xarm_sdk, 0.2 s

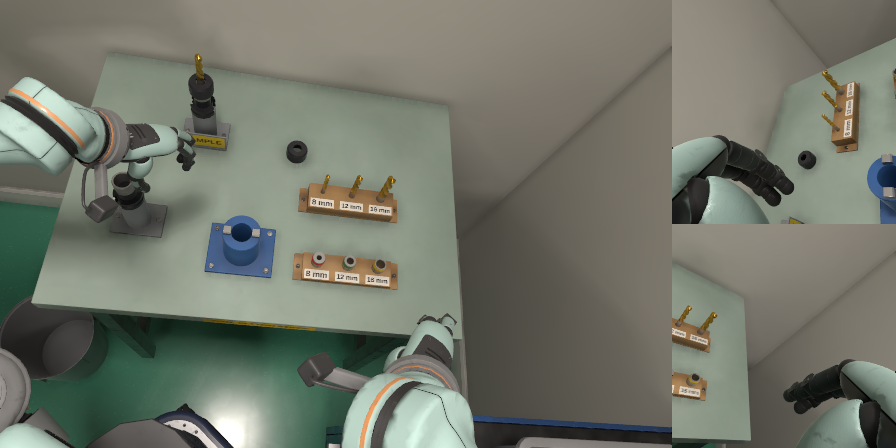R 423 -73 356, 0 0 -100, 100 0 0, 81, tips 13 -10 103, 18 89 104, 3 90 105. L 411 304 272, 0 0 -100, -99 10 0, 48, tips 13 -10 105, 18 -70 106, 3 -71 105. Base. Camera 250 -2 875, 41 14 -90, 66 -73 18
right.set_servo_cartesian([422.5, -73.4, 356.0, -179.8, 0.0, 90.0])
right.set_gripper_position(850)
right.move_thumb(12.6, -10.3, 103.3)
right.move_index(17.8, 89.0, 104.3)
right.move_middle(3.4, 89.6, 105.3)
left.set_servo_cartesian([410.8, 304.1, 272.1, -179.7, 0.1, -95.8])
left.set_gripper_position(510)
left.move_thumb(13.0, -9.9, 104.6)
left.move_index(17.7, -70.2, 105.6)
left.move_middle(3.5, -71.5, 105.1)
base.move(0.0, 0.0, 0.0)

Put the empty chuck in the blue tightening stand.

right.set_servo_cartesian([422.9, -73.6, 355.8, -179.8, 0.0, 90.0])
left.set_servo_cartesian([403.5, 331.6, 250.5, -179.8, 0.1, -98.3])
left.set_gripper_position(342)
left.move_thumb(13.0, -22.9, 102.6)
left.move_index(17.7, -61.2, 104.6)
left.move_middle(3.5, -64.5, 104.1)
base.move(0.2, 0.0, 0.0)
